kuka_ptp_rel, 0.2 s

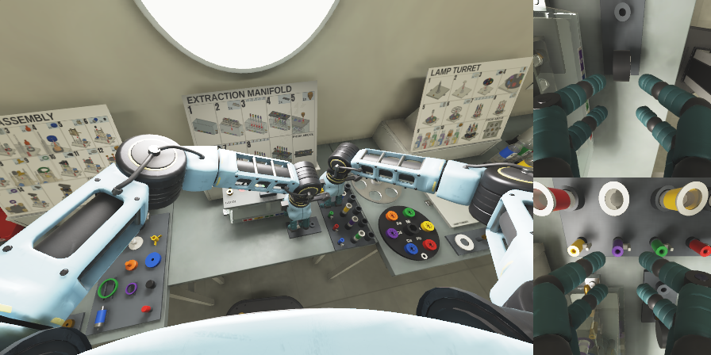R joints 63 50 -93 91 -109 67 41, 460 -250 75, 0 0 -100, -100 -9 0, 30, tips 19 -23 131, 19 24 131, -19 23 131, -19 -23 131. L joints 80 -12 -115 71 -92 65 -87, 380 -119 108, 0 0 -100, -99 -12 0, 30, tips 19 23 131, 19 -23 131, -19 -23 131, -19 23 131. Torso joints 829. Base. Head -5 55. Camera 126 -9 718, 57 -5 -82, -9 -100 0

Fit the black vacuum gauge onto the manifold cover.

R: PTP_REL {A1 -0.01, A2 0.04, A3 0.01, A4 -0.01, A5 0.02, A6 -0.03, A7 -0.05}
R: GRIP(30.6)
L: PTP_REL {A1 -0.03, A2 -0.07, A3 0.02, A4 -0.10, A5 0.00, A6 0.04, A7 -0.02}
L: GRIP(29.4)
